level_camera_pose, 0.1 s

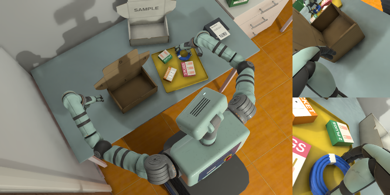R 198 1455 826, 0 100 0, -98 0 22, 80, tips 13 -12 103, 18 80 105, 4 80 105. L -328 1359 441, -10 98 -16, -76 -18 -63, 81, tips 13 27 93, 18 -106 94, 4 -105 95. Base. Camera 2256, -2 94 34, 100 2 0
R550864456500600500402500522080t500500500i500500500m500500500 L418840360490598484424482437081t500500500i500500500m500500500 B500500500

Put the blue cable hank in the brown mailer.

R550857457500600500402500522064t500513503i500493501m500497500 Li500501500
